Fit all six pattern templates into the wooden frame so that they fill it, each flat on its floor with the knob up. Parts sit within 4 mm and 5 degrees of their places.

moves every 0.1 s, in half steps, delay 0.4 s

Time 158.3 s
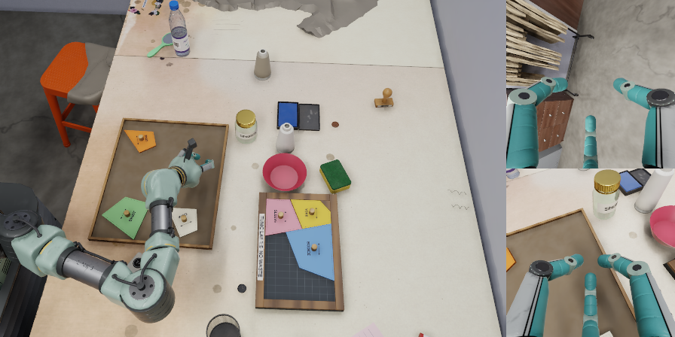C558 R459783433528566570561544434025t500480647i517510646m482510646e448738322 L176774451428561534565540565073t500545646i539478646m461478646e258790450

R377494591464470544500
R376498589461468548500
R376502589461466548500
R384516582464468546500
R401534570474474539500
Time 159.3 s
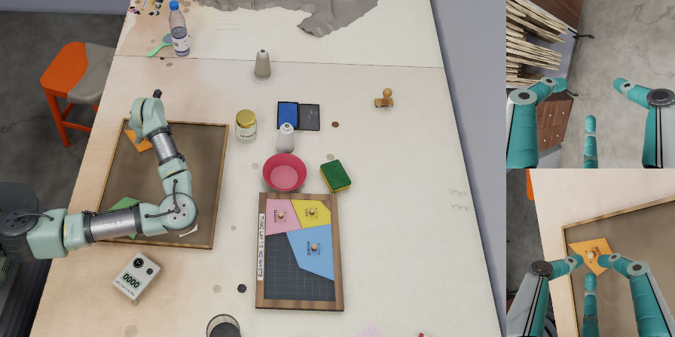C558 R414787466467586540559552438025t500480647i517510646m482510646e455755377 L176774451429561534565540565073t500545646i539478646m461478646e258790450

hold
hold
hold
R498510498
R500522498
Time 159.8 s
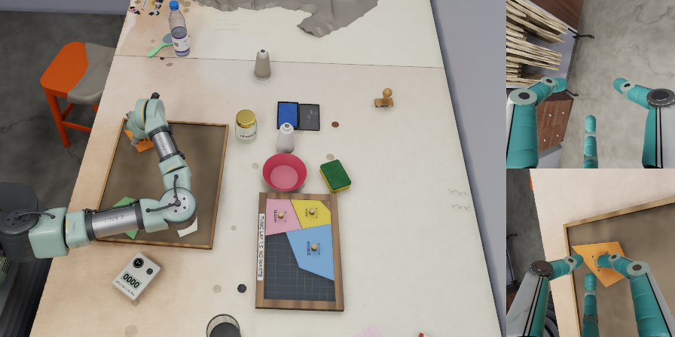C558 R411794468463585538559553439025t500480647i517510646m482510646e454758379 L176774451428561534565540565073t500545646i539478646m461478646e258790450

R498532498
R500534498
R498528498
R498520498
R498510498
hold
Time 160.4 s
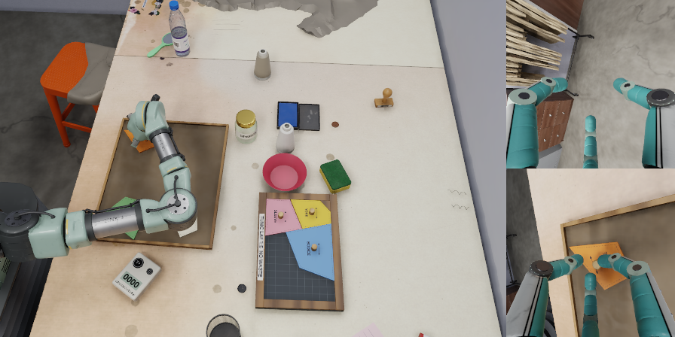C558 R411797468463585538559553439025t500480647i517510646m482510646e454759379 L176774451428561534565540565073t500545646i539478646m461478646e258790450

hold
Ri501500501
hold
hold
Rt500505500i496498501m504499501
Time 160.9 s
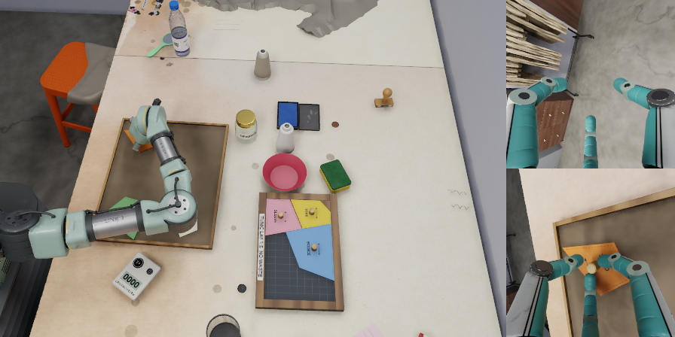C558 R411801468464585538559553439024t500480647i517509646m482509646e454759378 L176774451428561534565540565073t500545646i539478646m461478646e258790450

hold
Rt500505500i495498500m504498500
Rt500505500i494498500m505498500
Rt500505500i499500500m501500500
hold
Rt500504498i493497497m507498497
Rt500507496i488494494m512494494
Rt500509494i484492491m515492492
Ri485493492
